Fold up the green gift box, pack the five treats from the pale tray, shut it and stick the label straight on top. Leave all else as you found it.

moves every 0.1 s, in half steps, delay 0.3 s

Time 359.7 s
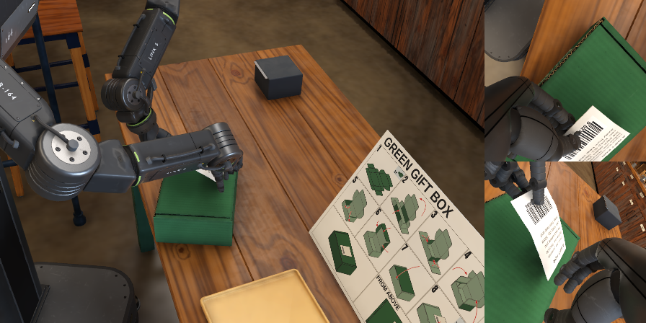C540 R492709477507600500506499600025t512521604i520558605m505558605r492534556l482533550e433643413 L470707496588547494546412487000t513467604i519458605m506459605r491465547l482465543e458628553

hold
hold
hold
hold
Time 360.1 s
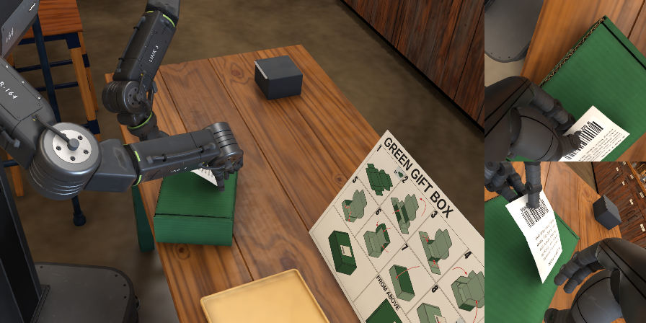C540 R492709477507600500506499600025t512521604i520558605m505558605r492534556l482533550e433643413 L470708496588547493546412487000t513467604i519458605m506459605r491464547l482465543e458629553

L499500504
hold
hold
hold
R496506528 L500508500499498494500
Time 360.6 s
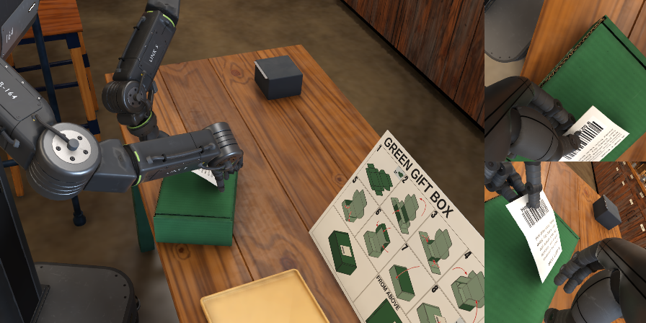C540 R492709477507600500506499600025t512521604i520558605m505558605r492534556l482533550e433643413 L470708496588547493546412487000t513467604i519458605m506459605r491464547l482465543e458629553

R494514556 L500518500500496490500
R494522578 L500524500499496487500
R493524584 L498524502500496490500
R493528574 L496520501
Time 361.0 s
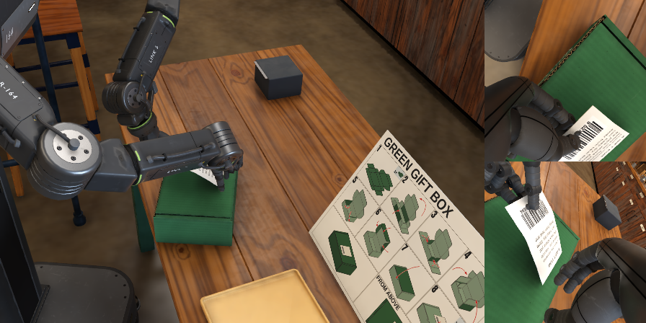C540 R492710479507600500506499600025t512521604i520558605m505558605r492534556l482533550e433643414 L470709496589546493545412487000t513467604i519458605m506459605r491464547l482465543e458629553

R492534558 L492514500
R495538536 L494508501
R494538519
R496530507
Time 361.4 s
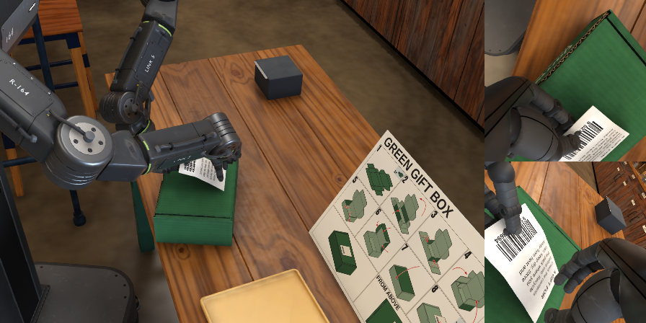C540 R491714491506600500506500600025t512521604i520558605m505558605r492534556l482533550e435646423 L470713496591541495541409488000t513467604i519458605m506459605r491464547l482465543e457633551

R498524502
R498518500
R498514502 Lt499491497i499503499m499505497
Ri499501500 L496496499t500497499i500501499m500502499
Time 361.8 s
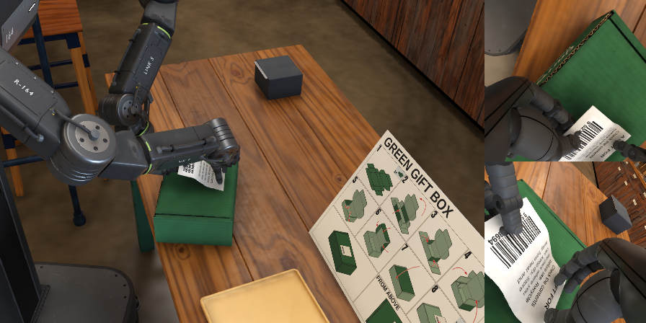C540 R491720495506600500506499600025t512521604i520558605m505558605r492534556l482533550e435649428 L470714496591541495541409488000t513467604i519458605m506459605r491464547l482465543e456633551

Ri499502500 Lt500501500i500500499m500499500
L498494500t500501500i500499500
L496494501t500502500i500499500m500499499
Ri500502501 L485492503t500502500i500499500m500498499
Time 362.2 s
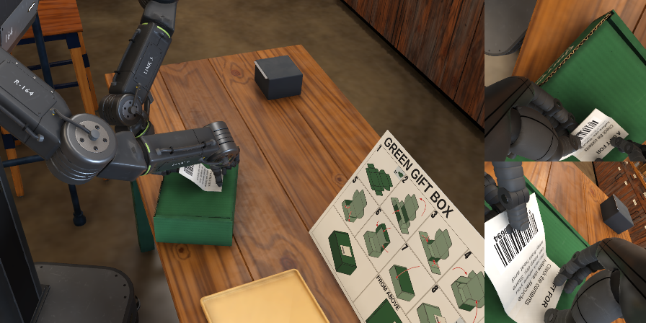C540 R491722495507600500506499600025t512520604i520557605m505558605r492534556l482533550e435650430 L470714496591541496541409488000t513468604i520456605m506458605r491464547l482465543e456633551

L473490504t500506500i500494500m500494499r500501501l500500501
L462488506498496502500t500507500i500491499m500489499r500501504l500501503
L459488510496490507500t500501500i499497498m499495498r500501503l500501502
Ri500502501 L464486515496472520500t500504500i499496498m499494498l501502503
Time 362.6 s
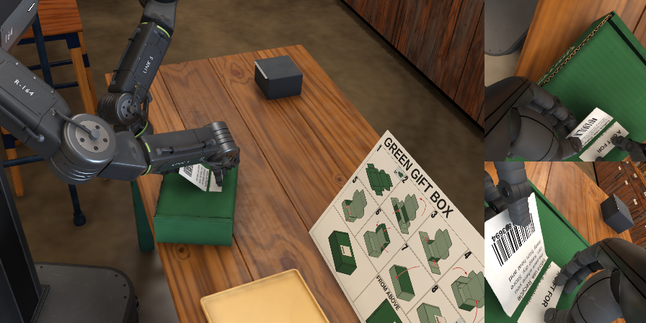C540 R491722495507600500506500600025t513521604i519557605m505558605r492534556l482533550e435650430 L469713496591541495540409488005t513470604i520452606m506453606r491464547l482465543e456633551

Ri501503501 L473486523493452533500i499497498m499495499r500502503l501501503e506488520
L482486529491436545500t500504501i499496499m500497501e514468521
L489488532487430550500t500503501e513468535
R498506498498500500500 L495488534482428549500t500502500m500501501r500500502l500500501e512466550
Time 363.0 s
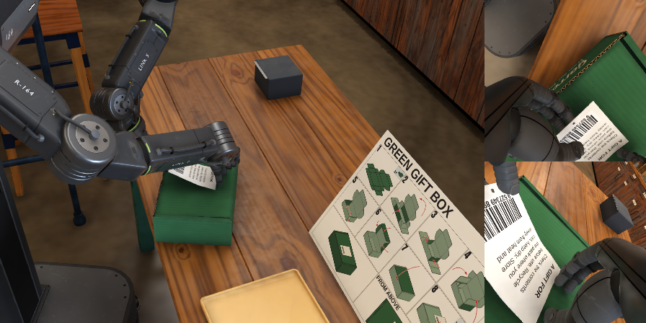C540 R491722495506600501506499600025t512521604i519558605m505558605r492534556l482533550e435650430 L463711498588547503547412494020t513475604i520443605m505443604r491466551l482467546e456634552

L499490536478426548500l500500502e507474565
L502490539470426545500i501500501e499482584
R496506499i500502500 L504492542465426542500r500499501e482506605
Rt500499501 L508494542460426537500i501501501e470516616
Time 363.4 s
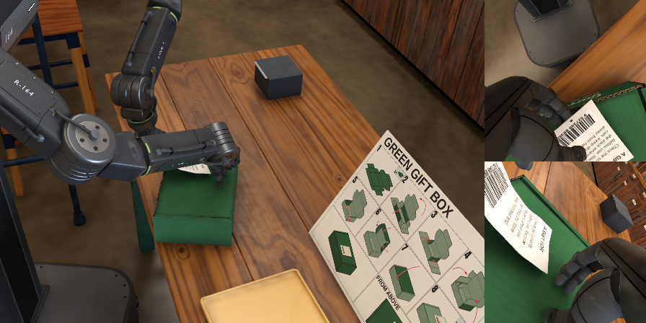C540 R491722495507600501506499600025t513521604i520558606m505558605r492534556l482533550e435650430 L460710504566569528566428523026t513479605i519440604m505441605r491467554l482467549e458629557

L509496545459426532500i501502501e459520620
L511498545456426526500
Rt500498500 L513498546451426520500
L515500546448428514500i500501500
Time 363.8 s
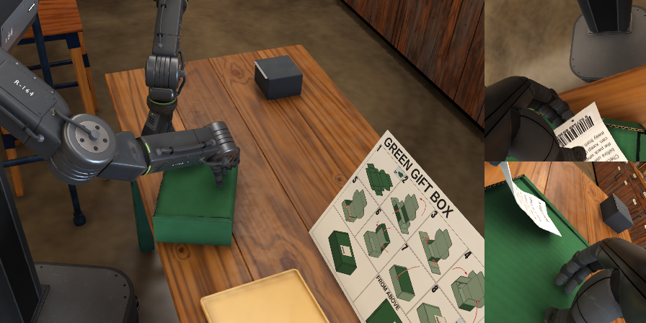C540 R491722495507600500506499600025t513521604i520559605m505558605r492534556l482533550e435650430 L460710510534588534562452563026t513479604i520440605m505442605r492466555l482467550e456629572

Ri501501500 L517502544449430510500
L530510535458440508500i499500500m500501500
L545518522466452505500
Ri500501501 L568530506479470502500
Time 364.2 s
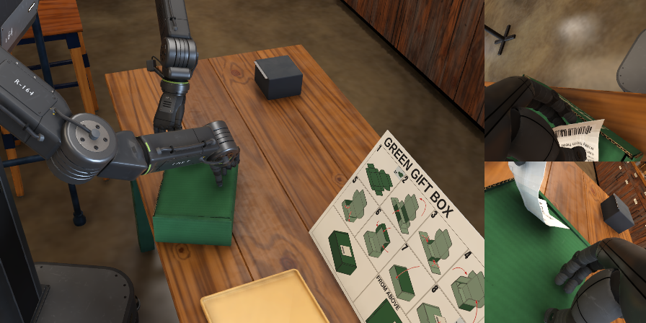C540 R491722495507600500506500600025t512521604i520559605m505558605r492534556l482533550e435650430 L461710517512598517532480593025t513479604i520442606m505441605r492466555l482467550e447631592

L581538492488484500500
L570538488
L547534489
L522530494m500501499
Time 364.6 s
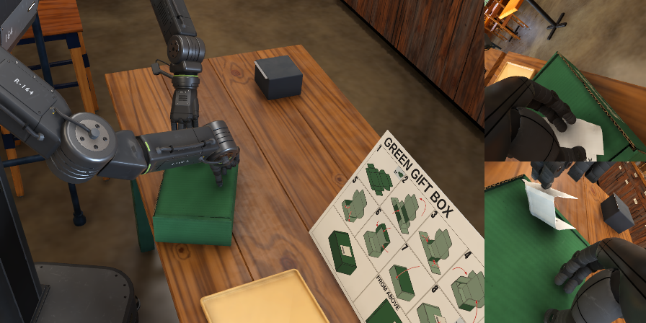C540 R491722495507600500506500600026t512520604i520558605m505558605r492534556l482533550e435650430 L469713520506600501508499600025t513479604i520442606m505442606r492466555l482467550e439634601

Ri500501500 L509526498
L502526500
L498524500i500501499
Rt501500500 L498518500
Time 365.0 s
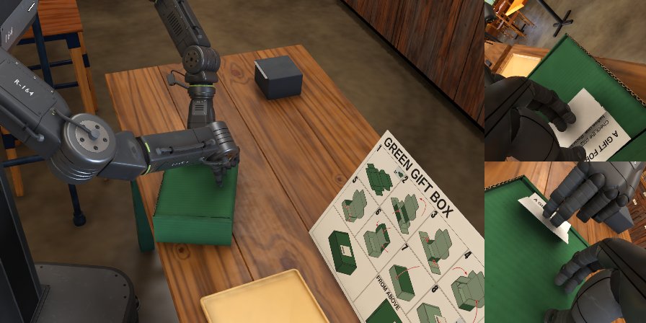C540 R491722495507600500506499600026t512520604i520558606m505558605r492534556l482533550e435650430 L477719519507600499506500600025t513479604i520441606m505442605r492466555l482467550e440639595

L498510500502500500500
Rt501500501 Li501500500
hold
Lt500497500m500501500
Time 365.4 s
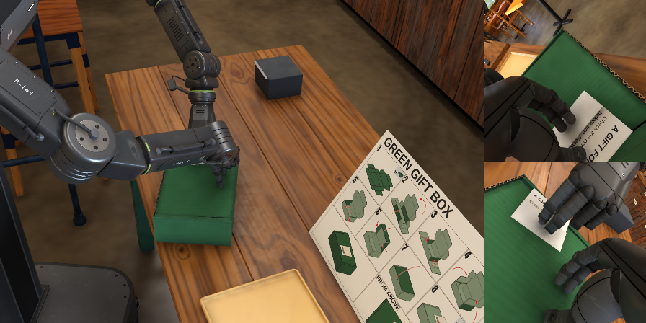C540 R491722495507600500506500600026t512520604i520559605m505558605r492534556l482533550e435650430 L477722519507600499506501600024t513479604i520442605m505443605r492466555l482467550e440641593

Lt500492498i500502500m500503499r500500498l500500498
R495498497t502499500 Lt501487497i499505499m500505498l501500498
R489482494 Lt501491498i499504500m500504499r500500497
R468472489i500499500e493486454 Lt499507502i500499501m500496502r500500502l500500501
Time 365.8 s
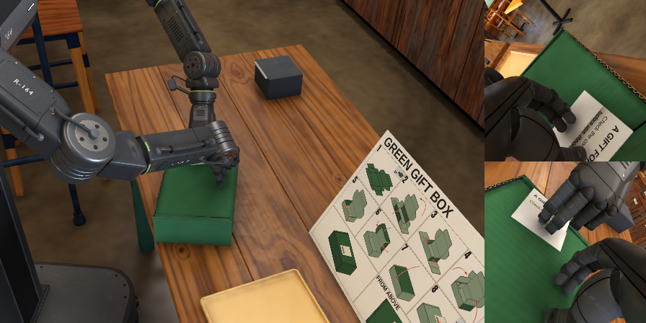C540 R491722495507600500506500600025t512521605i520559605m505558605r492534556l482533550e435650430 L478722519507600500506500600024t513479604i520442605m505443605r492466555l482467550e440641593

R439472481t500499500e480484430 Lm500495502r500500502
R425484478t499500500 Lt499509502i500498501
R444494482 Lt500506501r500500501
R471498492 Lt500506501
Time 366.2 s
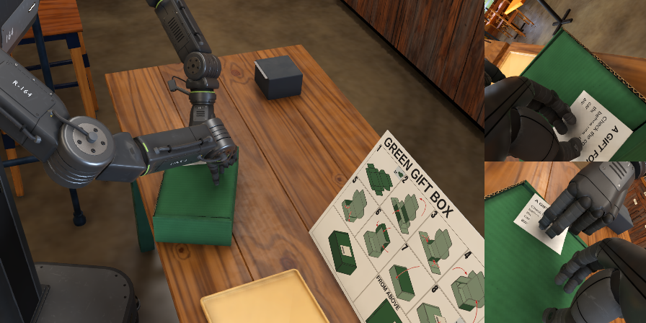C540 R488719494507600499506500600026t514520605i520559605m505558605r492534556l482533550e435649427 L478722519506600499506500600016t513473603i520443605m505444605r492467554l482467549e440641593

Li501497501
Lt500505501
hold
L498500500500500500500t500506500
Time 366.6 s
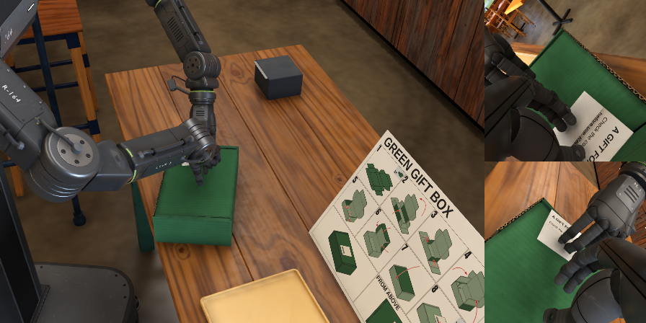C540 R480718491507600500506500600026t513520605i520558605m505558605r492534556l482533550e431648418 L477722519507600499506500600022t512477604i519444605m505442605r492467555l482467550e440641593

Li500496500
L498500500
Lt500499500
Lt500497500i500496501
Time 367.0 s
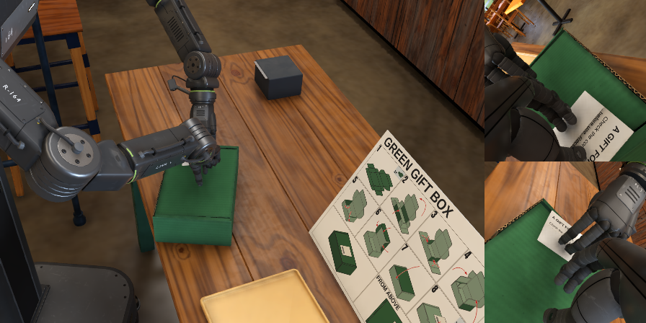C540 R480718491507600500506500600026t513520605i520558605m505558605r492534556l482533550e431648418 L478722519506600499506500600026t513481605i520443605m505442605r492467556l482467550e440641593

R487500495 Lt500497500
R454500484 Lt500498500
R427504477
R428510475 Li500496501
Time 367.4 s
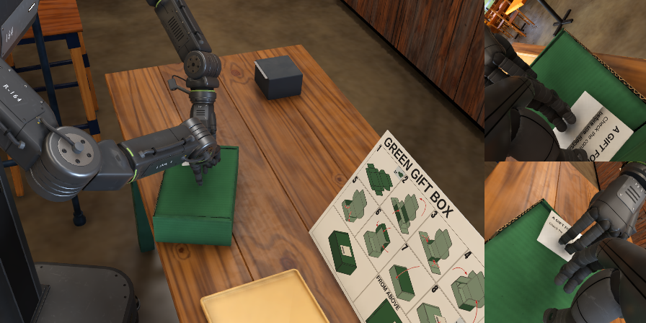C540 R480718492507600500506500600026t513520605i520558605m505558605r492534556l482533550e431648418 L478722519506600499506501600026t513481604i520443605m505442605r492467556l482467550e440641593

R445518480 L496500497500498500500
R469524490 L496500497502496500500
R487526495 L496500497502494502500
R494518499 L496498497502492502500i501495501
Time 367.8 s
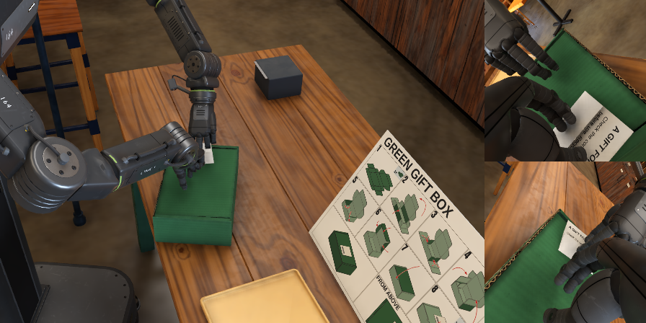C540 R470719488507600500506500600026t513520605i520558605m505558605r492534556l482533550e427648411 L478721519506600499506501600025t513480604i520443605m505442605r492467556l482467550e440641593

L497498495500492502500
L495496493500492502500i501494501
L495496493502492502500
L496494491501490504500
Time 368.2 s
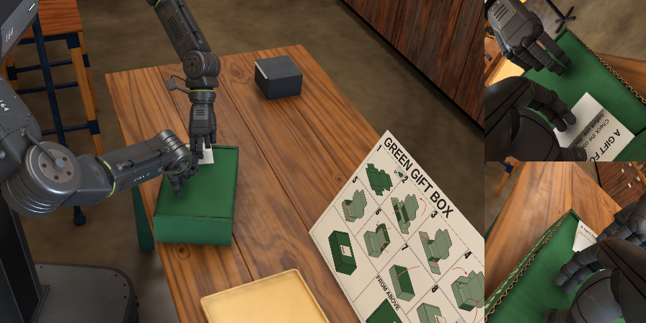C540 R468723487507600500506500600026t513520605i520558605m505558605r492534556l482533550e424650410 L477721518505600500502500600025t513480604i520443605m505442605r492467556l482467550e440641594

Rt500501499 L498494491501490504500
L498492489499490504500i501493501
L496492489499490504500
L496492489501490504500i500498500
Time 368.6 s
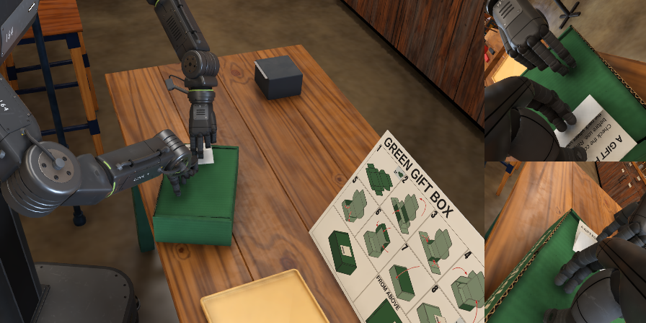C540 R468723487507600500506500600026t513520605i520558605m505558605r492534556l482533550e424650410 L477721518503600500497500600025t513480604i520443605m505442605r492467556l482467550e441640594

L497492493502490502500i499504500
R498502500t500499501
L498496498i500503500
hold
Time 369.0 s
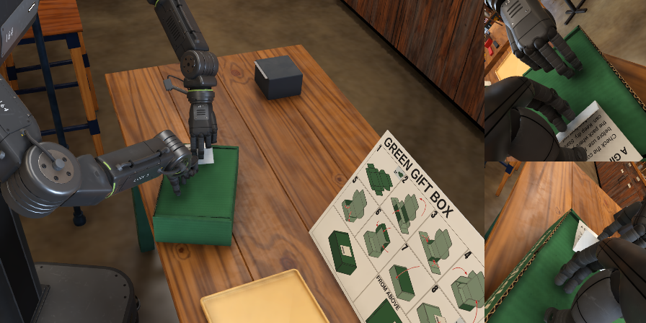C540 R468723487507600500506500600025t513521604i520558605m505558605r492534556l482533550e424650410 L477720516501600500491500600027t513480604i520438606m505442605r492467556l482467550e441640593

hold
hold
hold
hold
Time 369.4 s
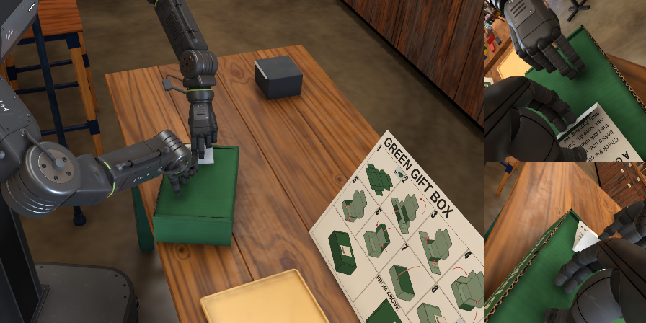C540 R468723487507600500506500600025t513521605i520558605m505558605r492534556l482533550e424650410 L477719516501600501489499599026t513480604i520442606m505442605r492467556l482467550e441639593

Ri500501500
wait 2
R498504500 L497498493t500499500i500502499
Rt500499500 L498496489t500494499i499505499m500503499r500500499
R498506500 L499494485t500498500i500503500m500502500r500499500
R498508500 L499494485t500498500i500501500
L501496486t500492498i500504499m500504499r500500499l501500499
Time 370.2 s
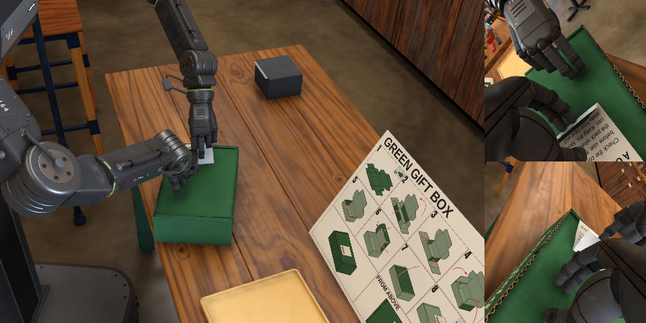C540 R468723487507600500506500600025t513521605i520558605m505558605r492534556l482533550e424650410 L477719516501600501489499599025t513480604i520442606m505442605r492467556l482467550e441639593

L501496484t500497500i500505500m500504500r500501500l500500501
L501498484t500498500m500504500l500500501
L501498484t500500501i500504500m500504500r500500501
L500498488t500498501i500503500m500504500
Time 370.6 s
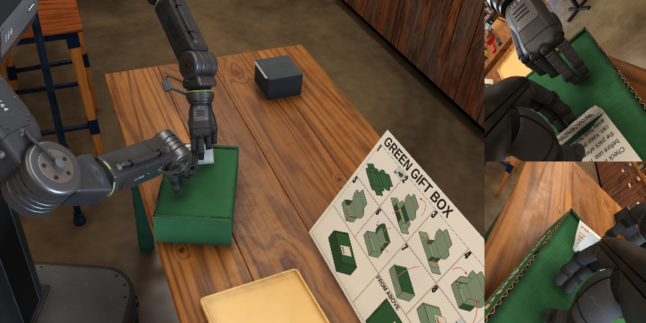C540 R468723488507600500506500600025t513520604i520558605m505558605r492534556l482533550e424650411 L477718513501600501489499599017t513475604i520446605m505445605r492466555l482467549e442640592

L500498490t500497500i500505500m500504500
L500498492t500496500i500505500m500504500
Lt500495500i500505500m500504500
L499500496i500504500m500504500
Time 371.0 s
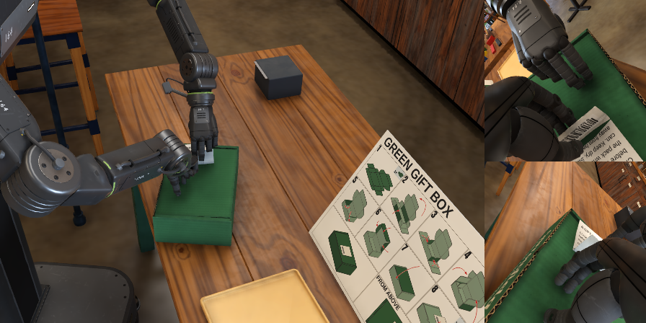C540 R468723488507600500506500600025t513520604i520558605m505558605r492534556l482533550e424650411 L477718511501600501489499599009t513472604i520452605m505450605r492466556l482467550e443640590

Rt499500500 Lt500496500m500504500
Lt500494498i499503499m500501499r500500499l500500499
Lt501486494i498506497m499504497r500500498l501500498
Lt502480490i497510495m499507495r500500497
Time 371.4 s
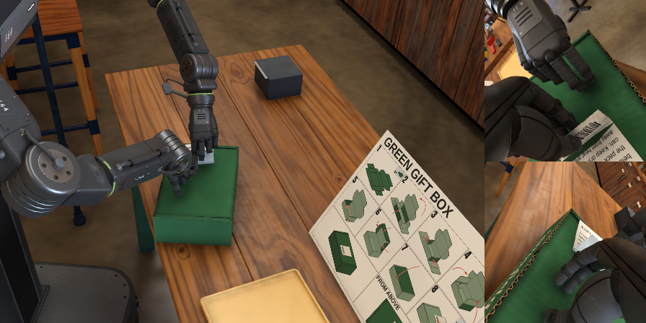C540 R468723488507600500506500600025t513520604i520558605m505558605r492534556l482533550e424650411 L478718510501600501489499599000t513468605i520457606m505455605r492466556l482467550e443640589

Rt500501500 Lt502481491l501500498
Ri500502501 Lt502482492i497511495r500500498l500500498
Lr500500498l500500498
L498496502r500500498l500500498
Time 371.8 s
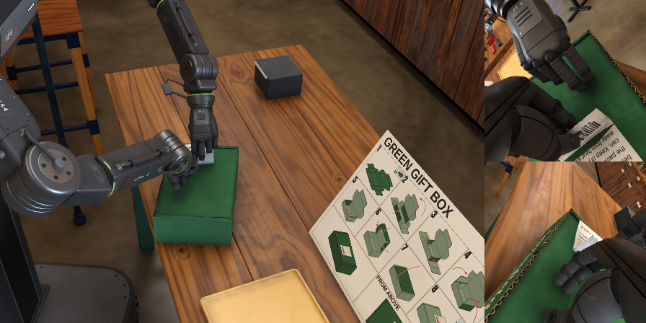C540 R468723488507600500506500600025t513520604i520558605m505558605r492534556l482533550e424650411 L478718510501600501489499599000t513466604i520457605m505457604r492466554l482467549e443640589

L498490502r500500498
L500486502m500508496r500500498l500499498
L500486502
L500486502r500499498l500499498
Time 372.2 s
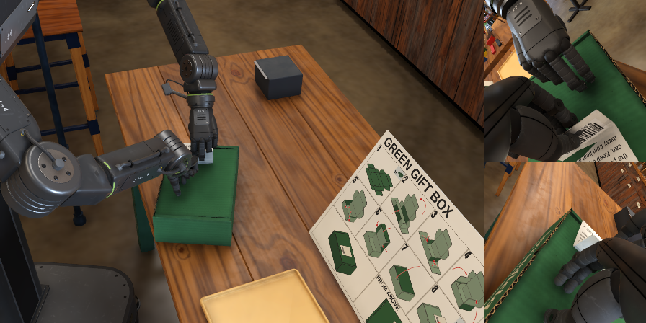C540 R468723488507600500506500600025t513520604i520558605m505558605r492534556l482533550e424650411 L477718510501600501489499599000t513466604i522459605m505457604r492467551l482467546e443640589

L498484502
L499484504
L499484506
Ri500503501 L498486508t503482492r500499499l500499499
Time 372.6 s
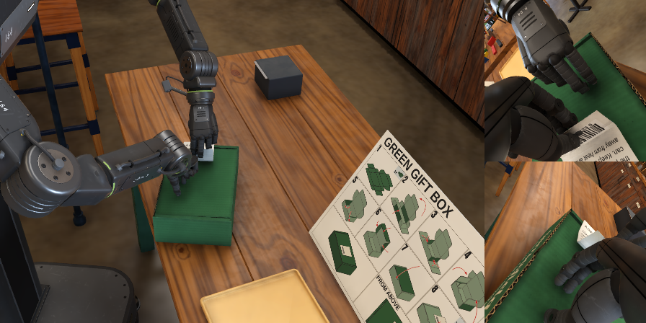C540 R468723488507600500506499600025t513520604i520558605m505558605r492534556l482533550e424650411 L477716510501600501489499599000t513466604i522459605m506457604r492466549l482466544e443639590

L498488508
L498488508
L499490506
L497490505r499499499
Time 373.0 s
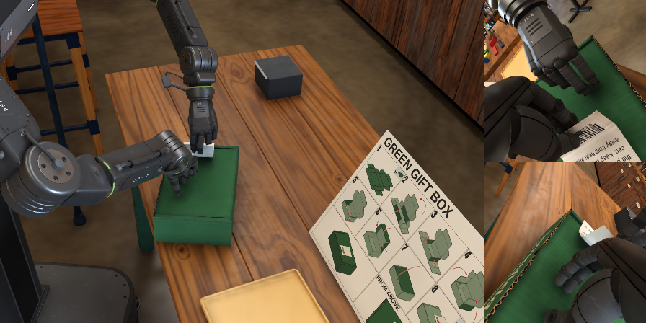C540 R468723488507600500506499600025t513520604i520558605m505558605r492534556l482533550e424650411 L477713511501600501489499599000t513466604i522459605m506457604r492466548l482465543e443638592

Rt500502500 L496492507
L499492506
Ri501504500 L499496504
hold
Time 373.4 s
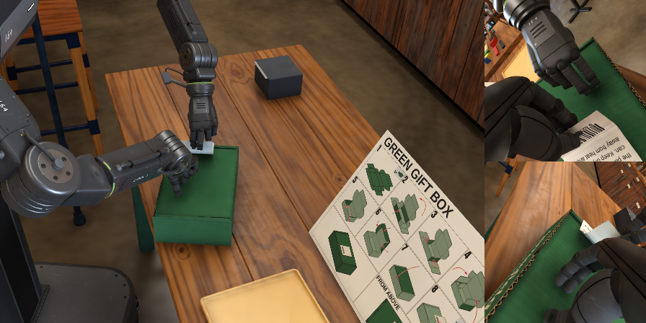C540 R468723488507600500506499600025t512520604i520557606m505558605r492534556l482533550e424650411 L477712512501600501489499599000t513466604i522459605m506457604r492465547l482465543e443637593

hold
hold
R498508500 L499488506e503488505
L498478510
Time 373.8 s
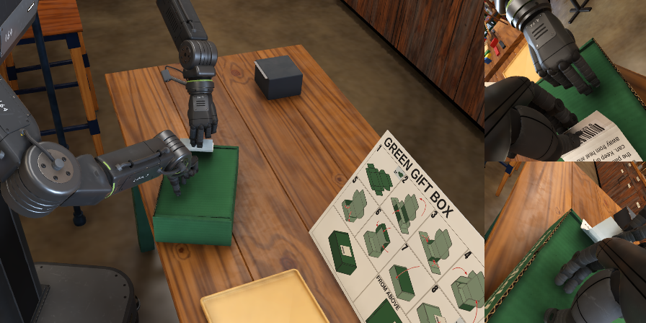C540 R468723487507600500506500600025t513521604i520558605m505558605r492534556l482533550e424650411 L477711513501600501489499599000t513466604i522459605m506457604r491464547l482465543e443636594

L498468512
Ri500502501 L497466514
Rt499500500 L497464514t504482492i495510495m498509495
R498506500 L498462512
